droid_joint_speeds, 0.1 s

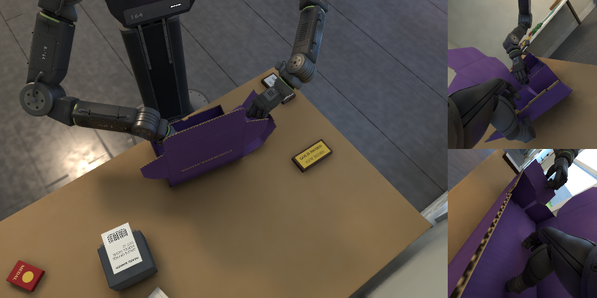R joints 37 38 -67 106 48 -48 -19, 448 -49 14, 21 -4 -98, 26 96 2, 69, tips 11 -2 104, 15 78 106, 3 80 105, -11 81 102, -23 81 90. L joints 35 65 -58 105 114 -44 -73, 432 193 81, 11 -26 -96, -13 95 -27, 22, tips 14 -17 89, 13 -65 92, 5 -36 62, -9 -34 55, -18 -33 50. Torso joints 735. Base. Camera 970 -151 1038, -43 19 -88, 38 92 1

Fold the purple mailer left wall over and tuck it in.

[0.00, 0.00, 0.00, 0.00, 0.00, 0.00, 0.00, 0.15, 0.000, 0.000, 0.000, 0.000, 0.000, 0.000, 0.000, 0.000, 0.000, 0.000, 0.000, 0.000, 0.000, 0.000, 0.000, 0.14, -0.04, -0.03, 0.18, -0.21, 0.01, 0.37, 0.71, 0.000, 0.000, 0.000, 0.000, 0.000, 0.000, 0.000, 0.000, 0.000, 0.000, 0.000, 0.000, 0.000, 0.000, 0.000, 0.000, 0.000, 0.000, 0.00]
